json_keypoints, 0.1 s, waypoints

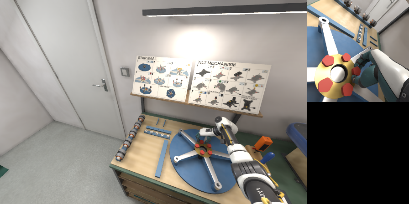R 469 -480 112, 0 1 -100, 66 75 1, 23, tips 15 28 124, 24 66 125, 6 65 126, -10 40 66, -21 39 60. Base. Head -13 35. Camera 78 -26 817, 80 -18 -58, -22 -98 0
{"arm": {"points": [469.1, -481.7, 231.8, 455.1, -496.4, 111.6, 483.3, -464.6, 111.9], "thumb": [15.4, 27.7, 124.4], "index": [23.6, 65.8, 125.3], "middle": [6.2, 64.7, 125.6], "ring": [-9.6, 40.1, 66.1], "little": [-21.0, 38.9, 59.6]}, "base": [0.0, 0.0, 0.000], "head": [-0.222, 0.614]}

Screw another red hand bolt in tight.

{"arm": {"points": [470.2, -479.8, 231.9, 461.3, -487.0, 111.9, 478.6, -471.4, 112.0], "thumb": [18.3, 58.4, 111.7], "index": [21.7, 53.0, 120.5], "middle": [5.6, 51.4, 118.9], "ring": [-9.7, 40.1, 63.1], "little": [-20.5, 38.9, 57.0]}, "base": [-0.1, 0.1, -0.001]}
